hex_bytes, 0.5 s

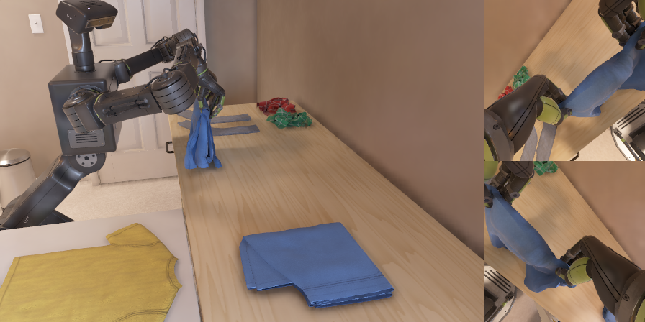R -121 427 1340, -21 97 -10, 89 23 39, 1, tips 18 33 124, 22 51 126, 2 48 126, -13 47 121, -28 49 109. L -156 427 1520, -25 97 0, -97 -25 0, 3, tips 14 -32 124, 22 -49 125, 4 -50 127, -13 -48 122, -28 -49 109. Base. Camera 1423, -1 41 91, 100 2 0

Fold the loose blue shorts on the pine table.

79FA4F9518AC8117F7FFF80080080080080080080080080080080080080080080079A5A894C7617F67FEFFF800800800800800800800800800800800800800800800800800800
